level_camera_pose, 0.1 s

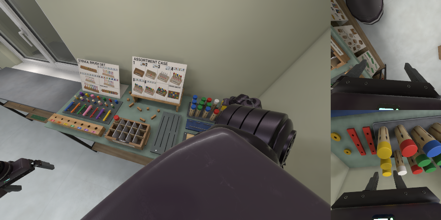R 462 672 529, 15 83 54, -96 0 26, 42. L -557 565 49, 0 100 0, -76 0 -65, 110. Base. Head -41 54. Camera 1632, 0 81 58, 100 0 0
R615668382515583554404500526042 L361641262500600500424500435110 B500500500 E500500

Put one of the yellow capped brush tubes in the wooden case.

R615671382515582554404500526042
